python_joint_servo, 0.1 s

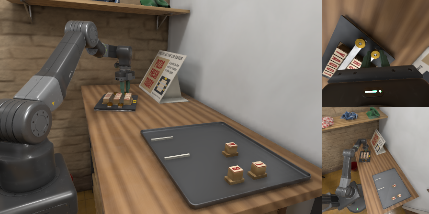R joints -49 64 32 0 84 123, 579 504 40, 0 0 -100, 96 28 0, 25. Torso joints 444. Base. Camera 78 -677 365, 51 80 -31, 85 -52 5
arm.servo_j([-0.860, 1.125, 0.556, 0.000, 1.461, 2.144])
arm.gripper.move(0.025)
torso.move(0.444)
base.move(0.000, 0.000, 0.000)

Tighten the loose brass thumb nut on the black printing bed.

arm.servo_j([-0.860, 1.128, 0.551, 0.002, 1.465, 2.675])
arm.gripper.move(0.000)
